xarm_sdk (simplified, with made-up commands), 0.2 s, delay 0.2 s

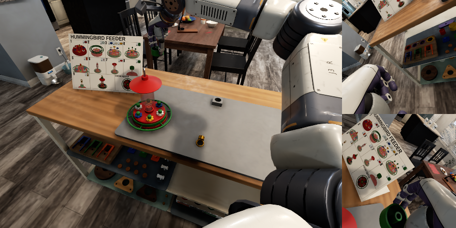R 683 -343 302, 11 -1 -99, 99 -7 11, 44, tips 15 14 124, 24 73 126, 6 74 126, -11 42 56, -22 41 51. L 450 340 76, 8 -4 -100, -90 42 -9, 23, tips 17 -20 106, 16 -73 108, 6 -44 74, -10 -40 66, -21 -39 59. Base. Head -33 44. Camera 119 -45 547, 61 -39 -69, -54 -84 0
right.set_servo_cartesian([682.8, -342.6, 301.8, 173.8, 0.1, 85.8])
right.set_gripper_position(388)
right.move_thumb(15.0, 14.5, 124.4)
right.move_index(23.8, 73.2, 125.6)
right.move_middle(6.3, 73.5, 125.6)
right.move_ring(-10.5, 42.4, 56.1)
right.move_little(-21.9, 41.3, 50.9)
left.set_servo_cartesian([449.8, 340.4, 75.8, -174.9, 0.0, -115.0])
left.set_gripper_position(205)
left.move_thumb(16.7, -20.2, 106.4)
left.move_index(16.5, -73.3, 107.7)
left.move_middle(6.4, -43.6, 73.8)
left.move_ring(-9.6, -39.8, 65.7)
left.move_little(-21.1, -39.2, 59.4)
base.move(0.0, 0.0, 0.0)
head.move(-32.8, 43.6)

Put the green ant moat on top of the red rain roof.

right.set_servo_cartesian([637.4, -260.2, 300.8, 173.8, 0.0, 85.3])
right.set_gripper_position(259)
right.move_thumb(15.7, 30.5, 122.1)
right.move_index(22.8, 65.9, 124.4)
right.move_middle(6.2, 65.0, 123.5)
right.move_ring(-10.3, 42.3, 56.1)
right.move_little(-21.3, 40.9, 51.7)
left.set_servo_cartesian([449.8, 340.6, 76.0, -174.9, 0.0, -115.0])
left.set_gripper_position(206)
left.move_thumb(17.0, -20.2, 106.4)
left.move_index(16.4, -73.2, 107.6)
left.move_middle(6.4, -43.6, 73.9)
left.move_little(-21.0, -39.4, 59.1)
